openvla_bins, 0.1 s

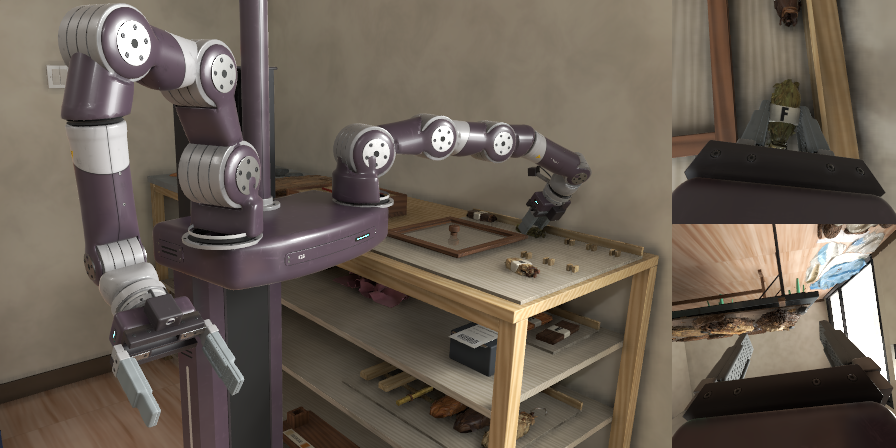R -160 192 670, 58 65 -50, 73 -14 66, 94. L 533 9 1630, -25 65 71, 91 -8 40, 39. Base. Camera 1277, 1 -97 -25

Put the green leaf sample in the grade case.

128 128 128 128 128 128 255 128 122 126 128 128 128 84 128 128 128
